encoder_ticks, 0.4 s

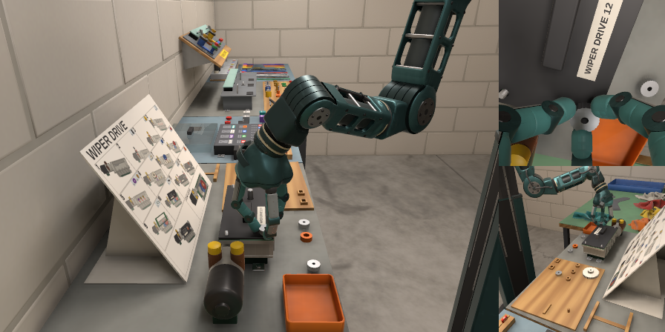R joints -58 11 98 -30 -82 -132, 337 313 955, -1 0 -100, -99 -13 1, 19, tips 0 -15 151, 15 9 152, -17 10 152. Torso joints 832. Base. Camera 124 873 1329, 36 -85 -39, -92 -39 -2
1385,2169,3160,1707,1116,544,19,0,-15,151,15,9,152,-17,10,152,832,0,0,2048

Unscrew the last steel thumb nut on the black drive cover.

1447,2127,3219,1962,1244,128,16,0,10,136,-18,-10,125,17,-9,126,832,0,0,2048
